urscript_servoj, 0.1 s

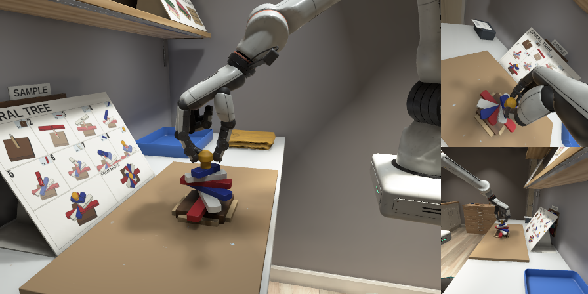R joints -32 10 112 -18 26 10, 569 324 159, -1 -1 -100, 91 42 -1, 23, tips 28 41 177, 28 92 179, 4 80 176, -14 59 87, -31 57 79. Torso joints 522. Base. Camera 310 901 354, 35 -90 -28, -93 -36 0
servoj([-0.5590, 0.1712, 1.9526, -0.3153, 0.4510, 0.1712])
rq_move(212)
set_thumb([0.028, 0.041, 0.177])
set_index([0.028, 0.092, 0.179])
set_middle([0.004, 0.080, 0.176])
set_ring([-0.014, 0.059, 0.087])
set_little([-0.031, 0.057, 0.079])
set_torso([0.522])
set_base([0.000, 0.000, 0.0000])

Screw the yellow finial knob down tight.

servoj([-0.5601, 0.1724, 1.9530, -0.3169, 0.4489, 0.1755])
rq_move(199)
set_thumb([0.029, 0.038, 0.177])
set_index([0.030, 0.095, 0.179])
set_middle([0.000, 0.085, 0.177])
set_little([-0.030, 0.057, 0.079])
set_base([0.000, 0.000, 0.0001])
